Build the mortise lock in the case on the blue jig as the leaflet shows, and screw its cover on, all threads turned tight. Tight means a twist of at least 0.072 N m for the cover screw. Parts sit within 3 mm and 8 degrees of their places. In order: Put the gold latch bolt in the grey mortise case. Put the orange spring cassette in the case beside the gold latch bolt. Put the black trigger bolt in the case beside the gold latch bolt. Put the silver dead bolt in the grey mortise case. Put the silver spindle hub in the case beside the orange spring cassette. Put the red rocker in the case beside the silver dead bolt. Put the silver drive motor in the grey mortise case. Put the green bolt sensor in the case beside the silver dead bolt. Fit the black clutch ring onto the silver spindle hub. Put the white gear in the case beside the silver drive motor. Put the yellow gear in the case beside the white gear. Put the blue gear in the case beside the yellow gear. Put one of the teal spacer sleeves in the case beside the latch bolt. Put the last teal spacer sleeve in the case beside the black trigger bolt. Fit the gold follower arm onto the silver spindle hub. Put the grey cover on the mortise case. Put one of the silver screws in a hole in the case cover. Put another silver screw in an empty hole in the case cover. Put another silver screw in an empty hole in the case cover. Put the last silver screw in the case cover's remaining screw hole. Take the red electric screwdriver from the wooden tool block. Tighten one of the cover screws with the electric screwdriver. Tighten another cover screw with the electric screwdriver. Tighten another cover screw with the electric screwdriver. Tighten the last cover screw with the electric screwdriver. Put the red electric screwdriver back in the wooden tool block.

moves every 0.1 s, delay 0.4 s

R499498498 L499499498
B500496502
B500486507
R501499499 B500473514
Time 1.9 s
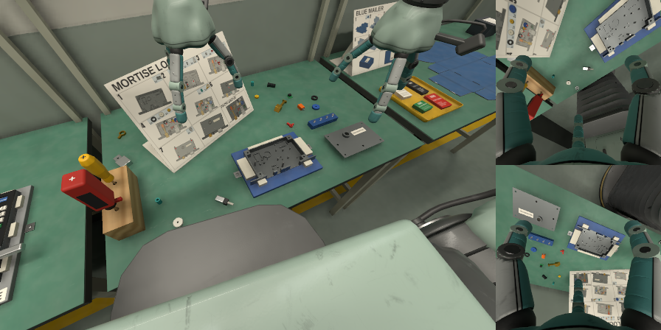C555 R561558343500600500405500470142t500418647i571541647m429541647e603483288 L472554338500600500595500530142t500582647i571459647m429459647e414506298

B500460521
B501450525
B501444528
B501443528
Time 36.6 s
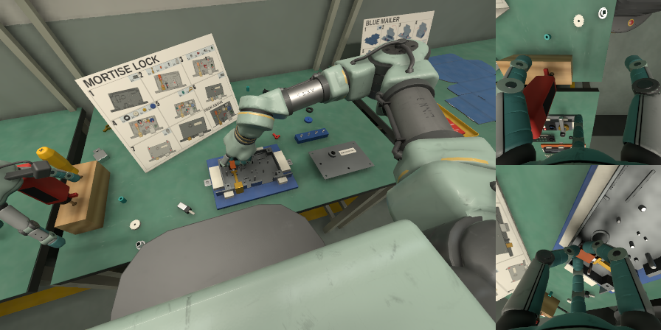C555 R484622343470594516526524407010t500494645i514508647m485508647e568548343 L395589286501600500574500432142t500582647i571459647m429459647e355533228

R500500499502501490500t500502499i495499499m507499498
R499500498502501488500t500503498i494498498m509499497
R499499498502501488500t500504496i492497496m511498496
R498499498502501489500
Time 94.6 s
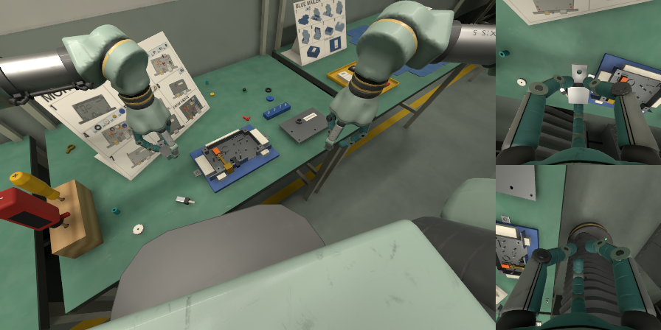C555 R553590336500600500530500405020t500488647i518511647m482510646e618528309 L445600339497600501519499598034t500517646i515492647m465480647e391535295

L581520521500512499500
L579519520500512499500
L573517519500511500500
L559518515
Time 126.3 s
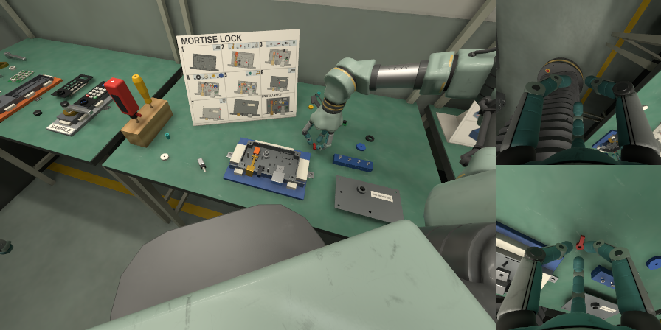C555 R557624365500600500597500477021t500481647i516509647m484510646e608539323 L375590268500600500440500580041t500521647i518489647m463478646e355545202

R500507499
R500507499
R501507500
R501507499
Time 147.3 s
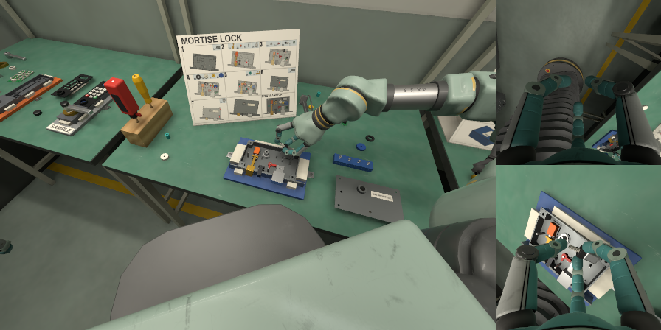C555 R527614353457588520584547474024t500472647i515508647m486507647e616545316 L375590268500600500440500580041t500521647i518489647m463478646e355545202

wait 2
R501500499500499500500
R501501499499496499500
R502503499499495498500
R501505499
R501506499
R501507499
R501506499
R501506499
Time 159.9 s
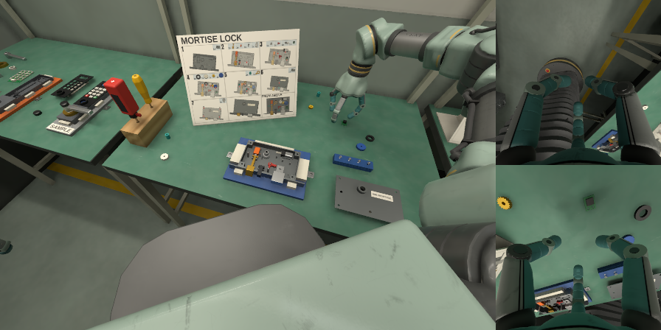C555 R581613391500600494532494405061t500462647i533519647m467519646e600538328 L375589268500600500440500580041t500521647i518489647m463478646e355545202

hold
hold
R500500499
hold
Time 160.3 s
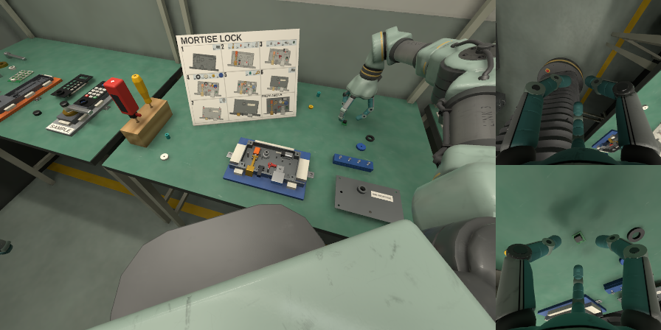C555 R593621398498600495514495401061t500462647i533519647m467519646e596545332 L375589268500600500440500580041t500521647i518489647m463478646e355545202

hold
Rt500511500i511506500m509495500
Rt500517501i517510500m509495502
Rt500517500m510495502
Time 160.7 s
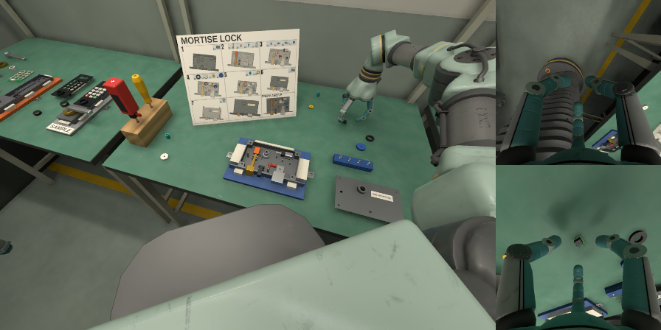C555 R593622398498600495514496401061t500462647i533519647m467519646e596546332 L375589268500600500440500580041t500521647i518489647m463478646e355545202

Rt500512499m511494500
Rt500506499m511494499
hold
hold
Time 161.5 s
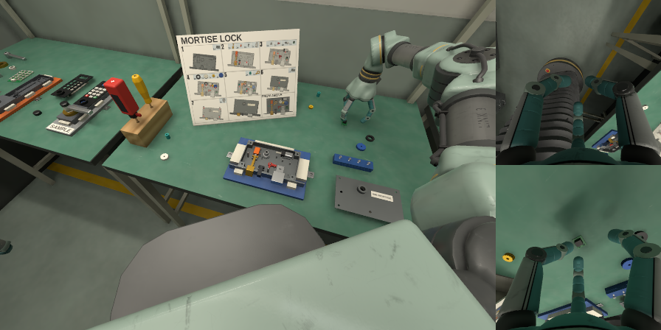C555 R593622398498600495514496401046t500483647i550529647m485509647e596546332 L375589268500600500440500580041t500521647i518489647m463478646e355545202

R500498498
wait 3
R502501498
R504504497500499500500
R505510497
R504514497
R502514498
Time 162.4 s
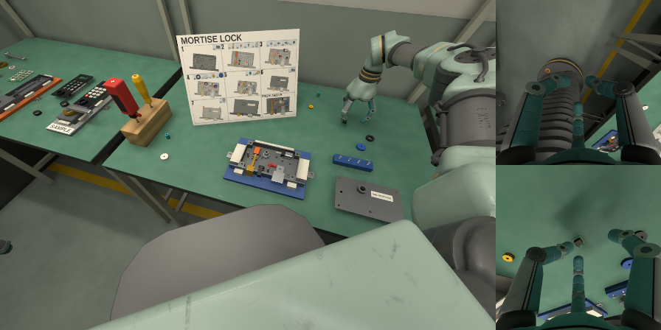C555 R593622398498600495514496401045t500483647i550529647m485509647e596546332 L375589268500600500440500580041t500521647i518489647m463478646e355545202

R500510498
hold
R500502498
hold
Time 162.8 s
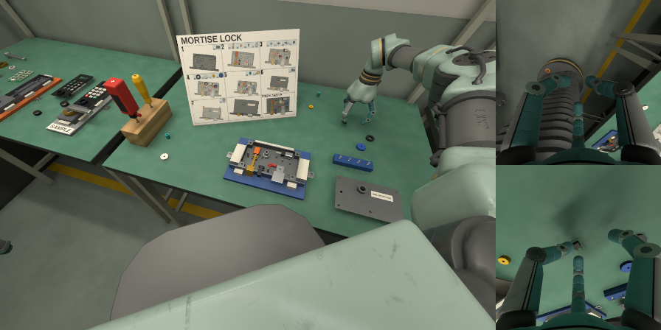C555 R594625398498600495515496401045t500483647i550529647m485509647e596548332 L375589268500600500440500580041t500521647i518489647m463478646e355545202

hold
hold
Rt500504500m503498500
hold
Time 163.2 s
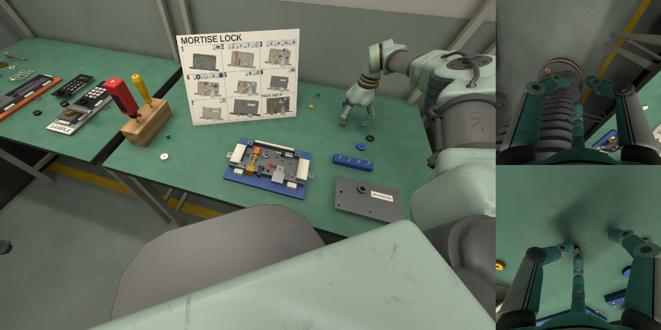C555 R594628397498600495515496401045t500483647i550529647m485509647e596549332 L375589268500600500440500580041t500521647i518489647m463478646e355545202

Rt500503500
Rm502499499
Rt500501500m502498498
Rt500502500m503498498
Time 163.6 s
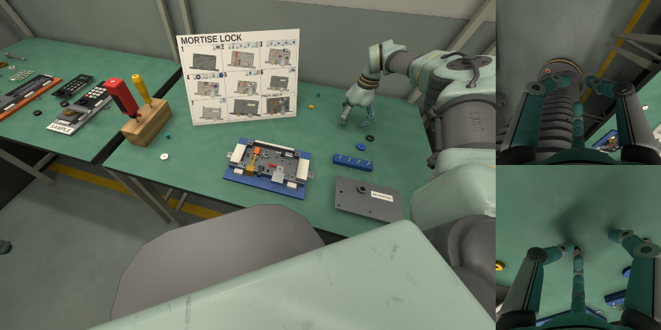C555 R594628397498600495515496401042t500486647i550529647m487508647e596549332 L375589268500600500440500580041t500521647i518489647m463478646e355545202

Rt500502499m503497498
Rt500503499
Rt500503498m503496498
hold
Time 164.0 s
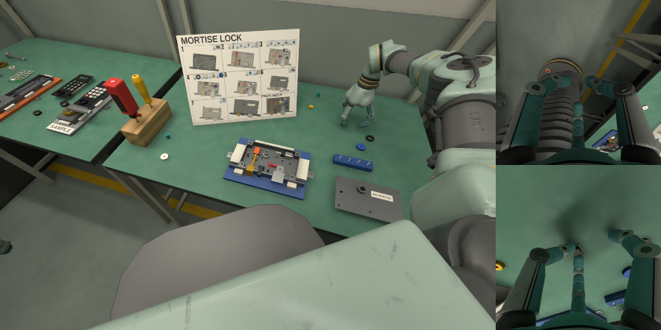C555 R594628397498600495515496401041t500486647i550529647m488507647e596549332 L375589268500600500440500580041t500521647i518489647m463478646e355545202

hold
R500493499
R499485498
R493468493499499501500
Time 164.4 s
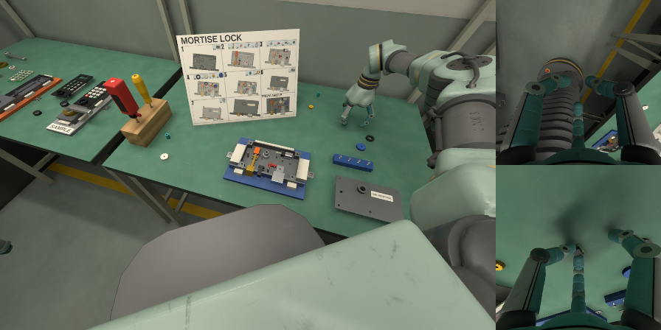C555 R594628397498600495515496401041t500487646i550529647m488507646e596549332 L375589268500600500440500580041t500521647i518489647m463478646e355545202

R485455484497499501500
R470455470495499502500
R457464457494499502500
R447479447493499502500
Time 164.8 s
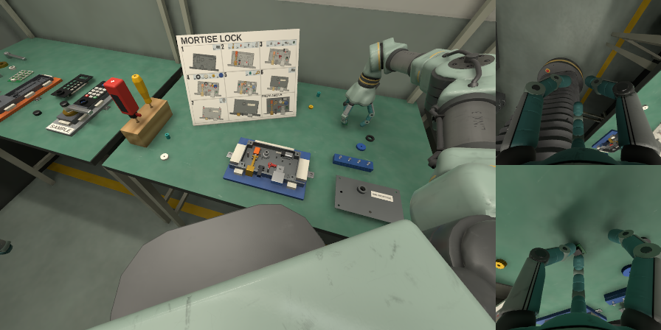C555 R594625397498600495515496401041t500487646i550529647m488507646e597547331 L375589268500600500440500580041t500521647i518489647m463478646e355545202

R442489442492499502500e516486486
R439495440492499502500
R438497439492499502500
R437499438492499503500
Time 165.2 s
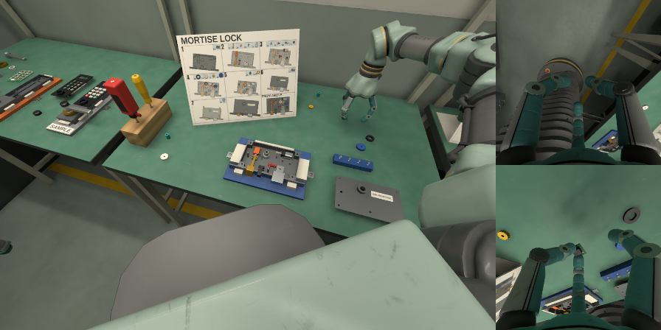C555 R586614389496600491516492402041t500487646i550529647m488507646e602540328 L375589268500600500440500580041t500521647i518489647m463478646e355545202

R437499438492499503500
R438499438492499503500
R438499439492499503500
R438501439492499503500
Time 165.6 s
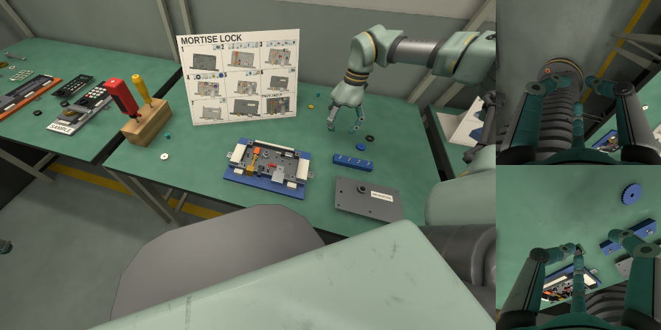C555 R568612372495599484517485403041t500487646i550529647m488507646e607537323 L375590268500600500440500580041t500521647i518489647m463478646e355545202

R440503441493499503500e480503516
R448512448494499502500e479507517
R460519459
R475520473
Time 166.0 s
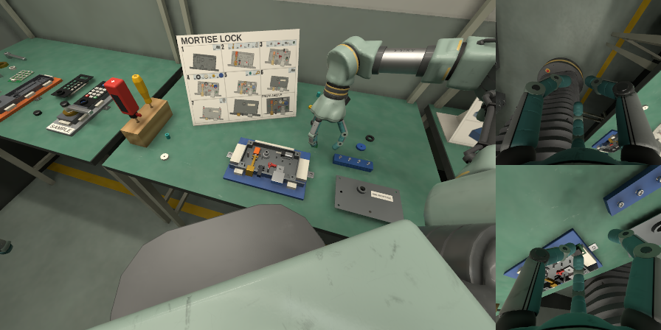C555 R550612354493597477519478404041t500487646i550529647m488507646e607537324 L375590268500600500440500580041t500521647i518489647m463478646e355545202

R487517485
R495510493499500501500
hold
hold
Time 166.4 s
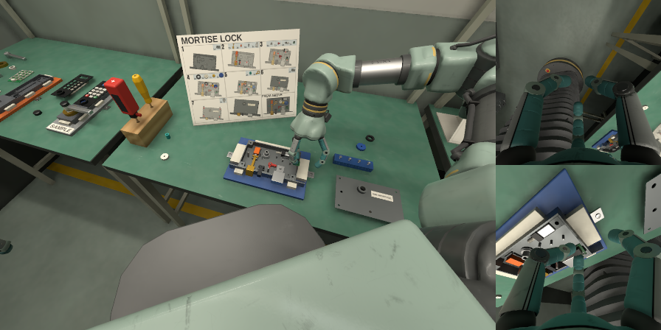C555 R535616339492595471520473406041t500487646i550529647m488507646e602539328 L375590268500600500440500580041t500521647i518489647m463478646e355545202

hold
hold
hold
hold
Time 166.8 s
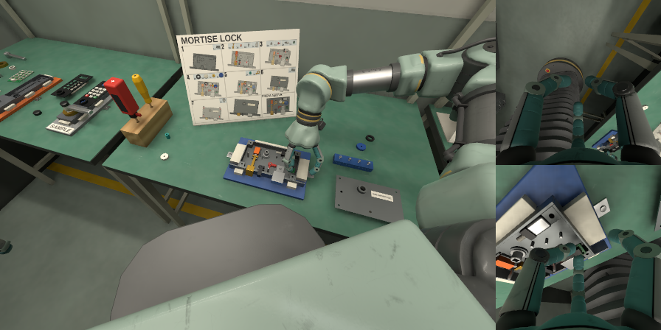C555 R532620336492595470520472406041t500487646i550529647m488507646e600541330 L375589268500600500440500580041t500521647i518489647m463478646e355545202

R501499500
R502499500
hold
hold
R501499500
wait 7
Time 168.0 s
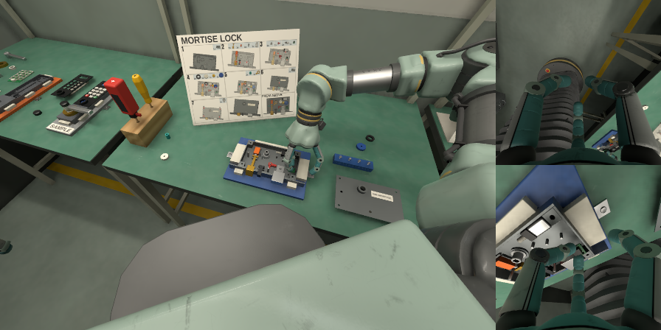C555 R532620337492595470520472406041t500487646i550529647m488507646e600541329 L375589268500600500440500580041t500521647i518489647m463478646e355545202

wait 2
R501500499500500501500
R500501499499499502500
hold
R500502500499499502500
R501503500
R501504499
R501505499
R501505499
R501506499
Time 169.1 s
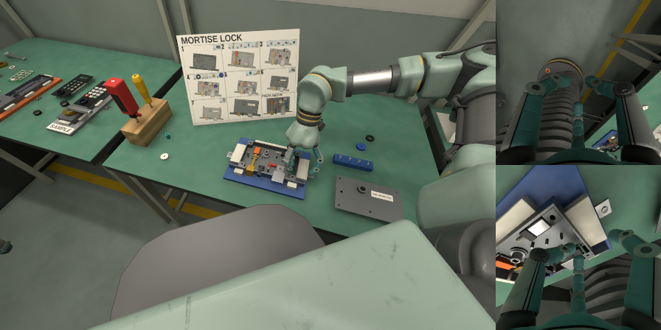C555 R532620337490594469522471407041t500487646i550529647m488507646e600542329 L375589268500600500440500580041t500521647i518489647m463478646e355545202

R501506499
R500505499
hold
hold
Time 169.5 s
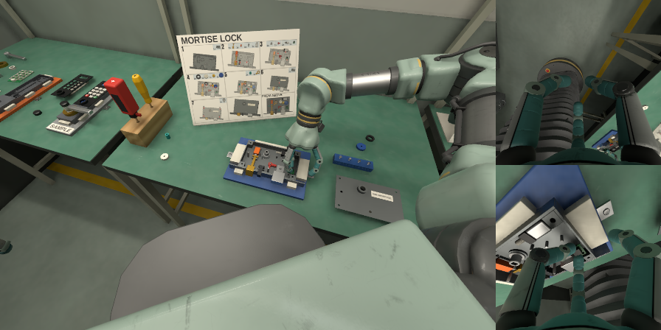C555 R532622337490594469522471407041t500487646i550529647m488507646e600543329 L375589268500600500440500580041t500521647i518489647m463478646e355545202

Rt500499501m500499500
hold
R501500499t500498502m500498501
Rt500497502m501497500
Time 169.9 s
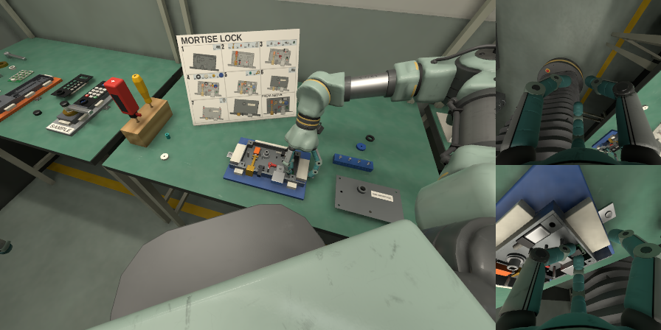C555 R532624337490594469522471407040t500487646i550529647m488507646e600544330 L375589268500600500440500580041t500521647i518489647m463478646e355545202

Rt500491501m497499499
Rt500488500m495500498
Rt500485499m492502498
Rt500486501m497502499
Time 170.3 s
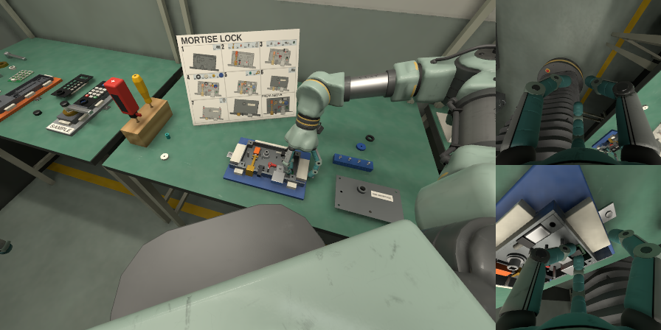C555 R532624337490594469522472407041t500487647i550529647m487508647e600544330 L375589268500600500440500580041t500521647i518489647m463478646e355545202

Rt500488503m501501500
Rt500493506m505501502
Rt500495506
Rm502500501
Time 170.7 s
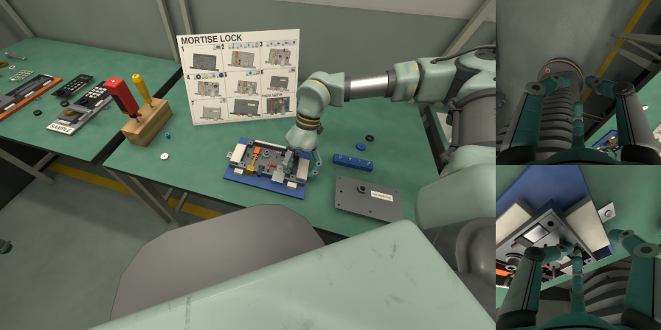C555 R532624336490594469522471407047t500482644i550529647m483507646e600544330 L375589268500600500440500580041t500521647i518489647m463478646e355545203

hold
hold
R502499499
R502496499
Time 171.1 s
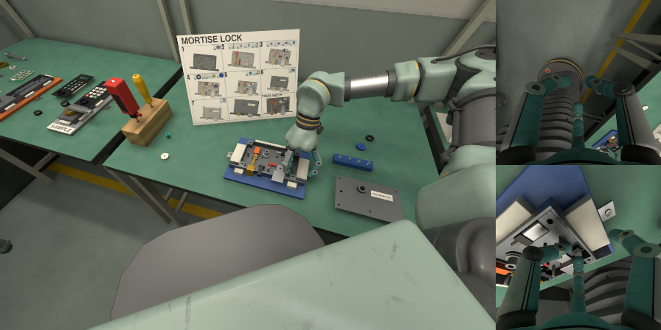C555 R532623337490595469522472407047t500481646i550529647m485509647e600544330 L375590269500600500440500580041t500521647i518489647m463478646e355545203

R502489500
R501481500t500494503
R501474500t500495503
R501472499
R501476499
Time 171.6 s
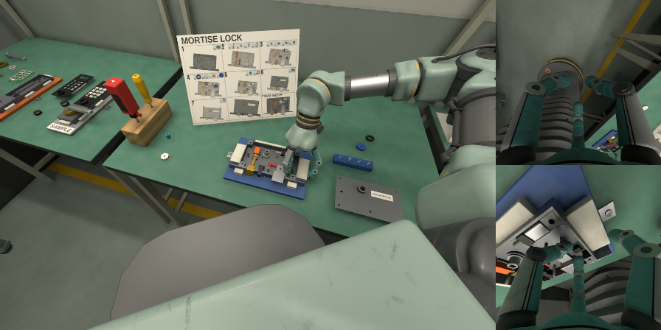C555 R532623337490595469522472407047t500481648i550529647m486509647e600544330 L375590268500600500440500580041t500521647i518489647m463478646e355545203

R501483499t500500501
R501489499
hold
hold
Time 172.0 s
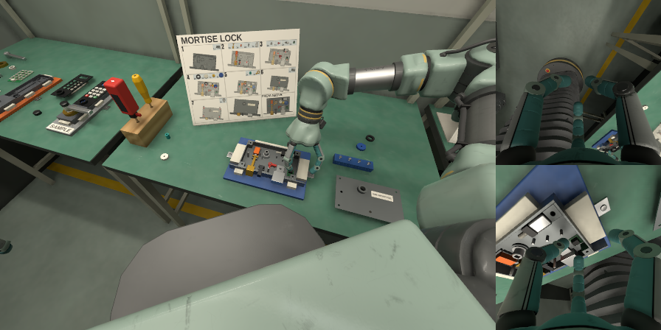C555 R532616337490594469522472407051t500474651i550529647m486509647e601540328 L375589268500600500440500580041t500521647i518489647m463478646e355545202

hold
R500499499
hold
hold
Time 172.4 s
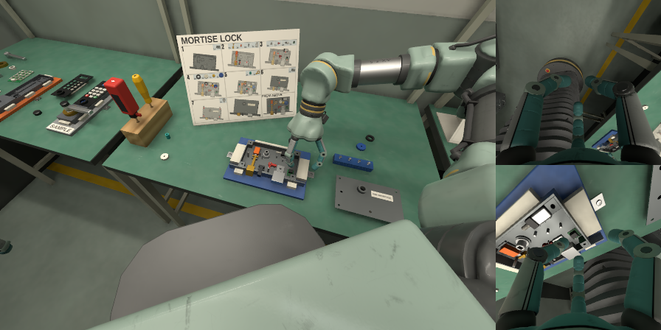C555 R532613337490594469522472407051t500474652i550529647m486509647e601539328 L375589268500600500440500580041t500521647i518489647m463478646e355545202

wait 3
Rt500497500i501500500m497501500
Rt500483502i506503501m483509504
Rt500463500i514508501m463521505
Rt500453495i518510500m452528500
Rt500461493i515508499m459523495
Rt500477494m476514494
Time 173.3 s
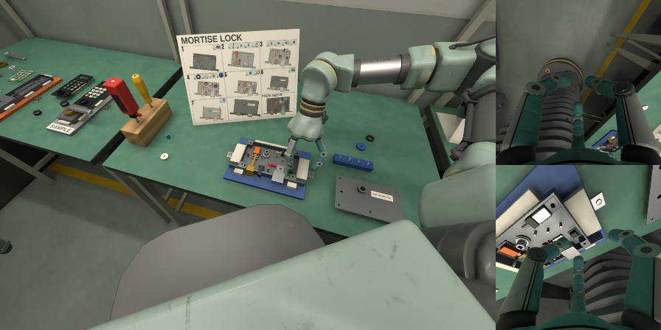C555 R532613337490594469522471407059t500469653i552530647m481511648e601539328 L375589268500600500440500580041t500521647i518489647m463478646e355545202

Rt500491497
hold
Rt500500499
R502498500t500509500i492496500m507496500
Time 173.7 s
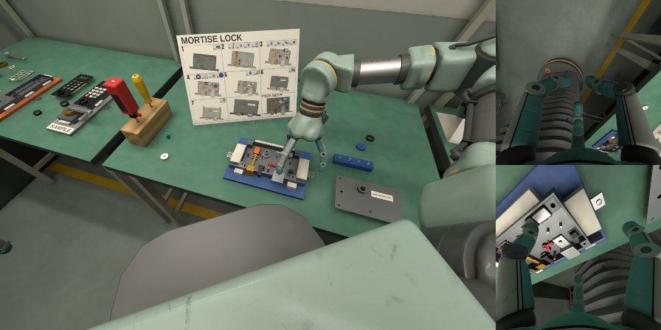C555 R532613337490594469522471407140t500422649i570540647m435537649e601539328 L375589268500600500440500580041t500521647i518489647m463478646e355545202

R504496501t500513500i489494500m510494500
R511494504t500512500i490495500
R522494510501498500500t500508499i491495499m508495499
R533494515503497499500t500506500i490495500m509495500
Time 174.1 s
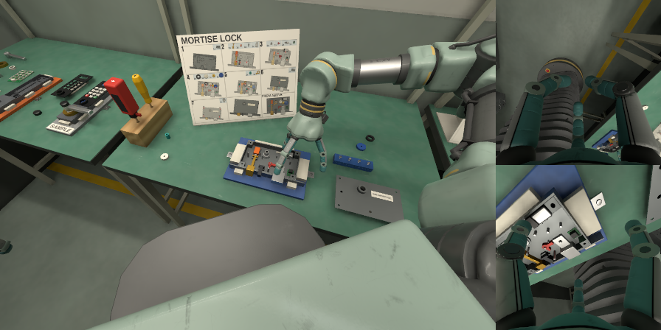C555 R532613337490594469522471407142t500418647i571540647m430541647e601539328 L375589268500600500440500580041t500521647i518489647m463478646e355545202

R541496519504495499500t500505500i490494500m509495500
R545498521505494498500t500505500i490494500m510494500
R546499522505494498500t500507500i490494500m509495500
R547499522506493498500t500508500i490494500m509495500
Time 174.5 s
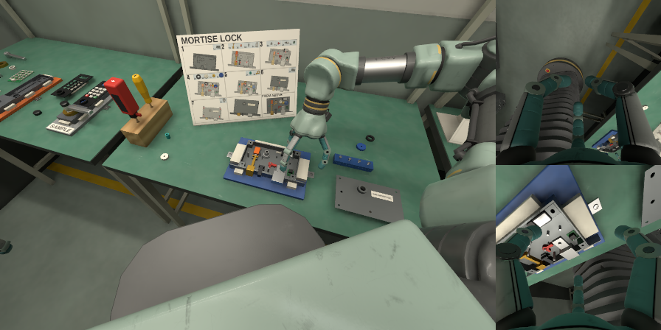C555 R535612338490595469522472407117t500433647i557533647m442533647e602538327 L375589268500600500440500580041t500521647i518489647m463478646e355545202

R547500522506493498500t500508500i490494497m510494499e515496485
R547499523506493499500t500508500i490494493m510494496
R547500522506493498500t500508500i490494490m510494492
R548500522506494499500t500508500i489494489m511493487
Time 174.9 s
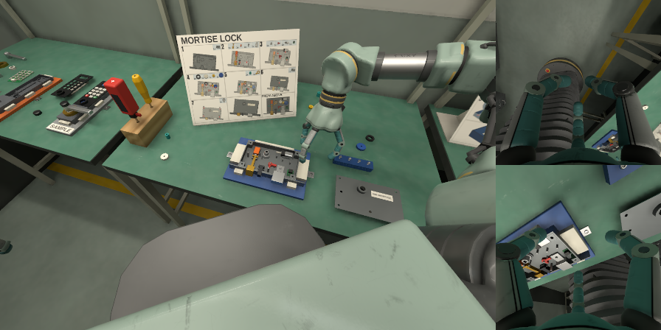C555 R548611345493596473527476407094t500440647i545526647m454527647e608537323 L375589268500600500440500580041t500521647i518489647m463478646e355545202

R547500522506494498500t500512494i490494492m510494489
R548500522506494499500t500512491i492496496m509495494
R547500522506493499500t500512488i498499498m503499498
R547499522506493499500t500512491i498499500m504498500
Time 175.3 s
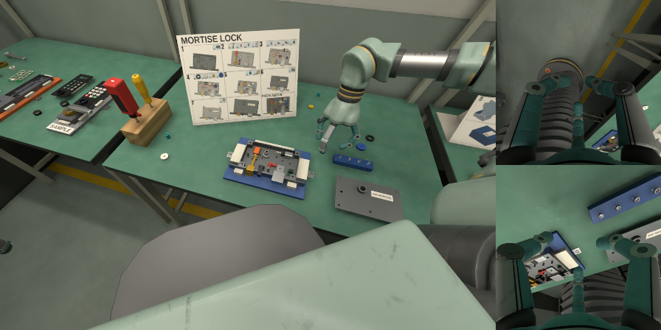C555 R564611353496598479534482408063t500452647i530517637m469518639e614537317 L375589268500600500440500580041t500521647i518489647m463478646e355545202

R547499522506493499500t500509495
R547499522506493499500t500506499i500499500m501500500
R547500522507493499500t500499502i493496496m507496496
R547500522507493499500t500494502i499500500m501500500
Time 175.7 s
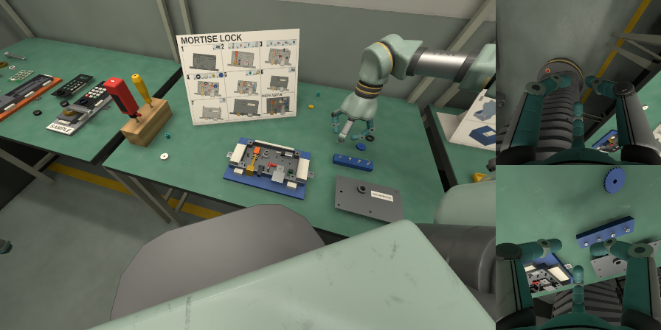C555 R577612360498599485540487409042t500468635i524514632m476514633e618538312 L375589268500600500440500580041t500521647i518489647m463478646e355545202

R547501522507493499500t500500499
R547504522506493499500t500504498m497501502
R545509521506493500500
R540516518505494500500m499500500
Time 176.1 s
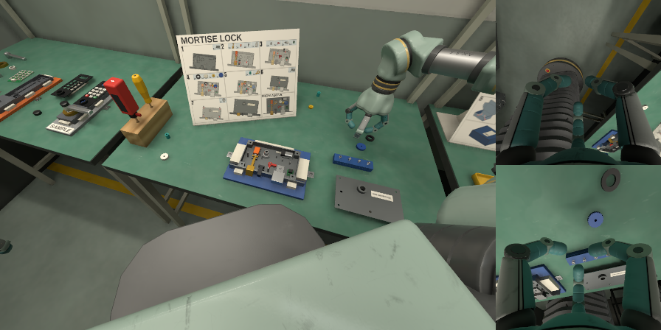C555 R589612366499599490546492412034t500472634i520511631m480512631e620538310 L375589268500600500440500580041t500521647i518489647m463478646e355545202

R532523515505495500500
R523528510
R513528506503498499500
R507525502
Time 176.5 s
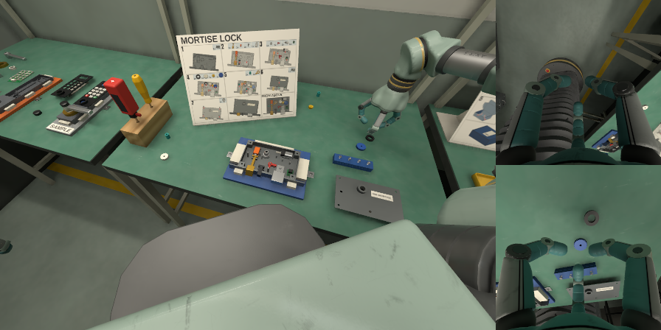C555 R603614374500600496552497415035t500474633i522513633m478512633e621540309 L375589268500600500440500580041t500521647i518489647m463478646e355545202

R502519500
R501512500501500500500
R500507499
R500503499
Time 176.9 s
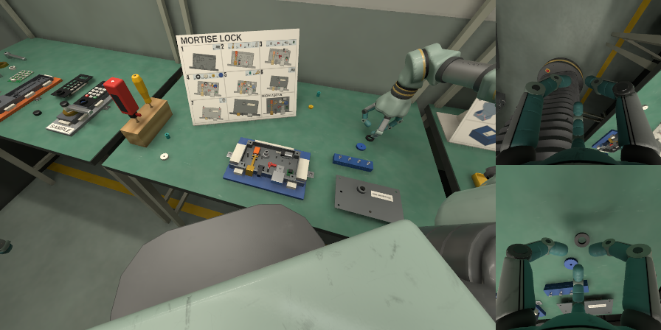C555 R610622377500600499555499416035t500474633i522513633m478513633e620543310 L375589268500600500440500580041t500521647i518489647m463478646e355545202

hold
hold
hold
hold
